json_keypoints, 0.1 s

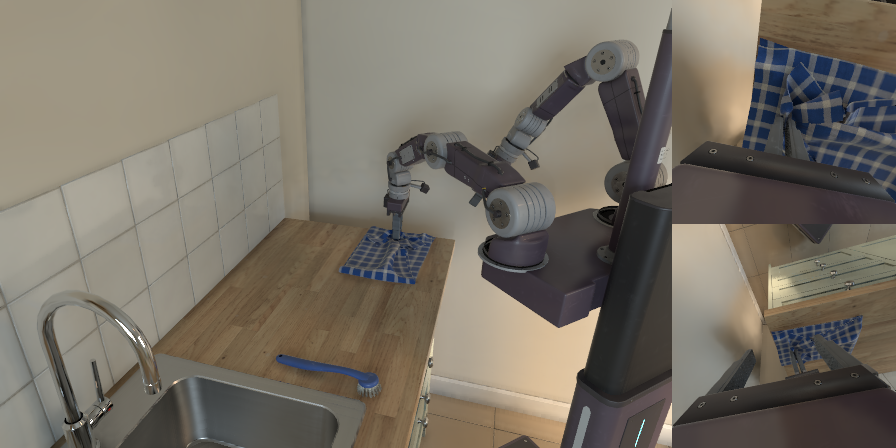R 441 -47 188, 34 33 -88, -71 71 -1, 100. L 599 126 27, 9 -6 -99, -67 73 -10, 7. Camera -604 945 744, 81 -40 -43, -45 -89 -1
{"right": {"points": [399.9, -85.9, 293.9, 483.1, -89.4, 188.6, 398.3, -4.2, 187.4]}, "left": {"points": [588.9, 133.2, 146.2, 590.3, 136.2, 25.6, 608.3, 116.7, 28.2]}}

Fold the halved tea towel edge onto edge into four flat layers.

{"right": {"points": [399.9, -85.9, 293.8, 483.3, -89.4, 188.7, 398.4, -4.3, 187.3]}, "left": {"points": [588.8, 131.5, 145.0, 591.4, 134.8, 24.3, 609.2, 115.3, 27.1]}}
